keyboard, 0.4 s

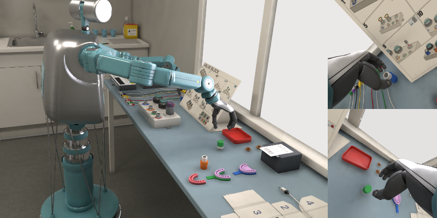R 282 596 1363, 0 100 0, 100 0 5, 44, tips 15 17 124, 24 76 125, 7 77 125. L 145 653 1997, 0 100 0, -93 0 -37, 36, tips 15 -21 124, 24 -72 125, 6 -72 125. Base. Camera 716, 1 36 93, 100 -3 0

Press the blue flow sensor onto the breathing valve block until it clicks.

R> x1 L> f9
